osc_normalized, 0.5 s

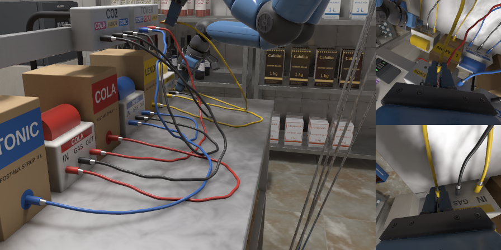R 586 -366 50, 41 0 -91, 1 100 0, 12. L 545 -135 300, 43 -32 -84, 1 94 -34, 12. Base. Camera 208 967 364, 24 -92 -31, -97 -25 0

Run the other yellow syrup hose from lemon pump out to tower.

[0.096, -0.001, 0.011, -0.002, -0.030, 0.004, 1.00, -0.026, 0.000, 0.015, 0.000, -0.008, 0.000, 1.00, -0.001, 0.000, -0.001]
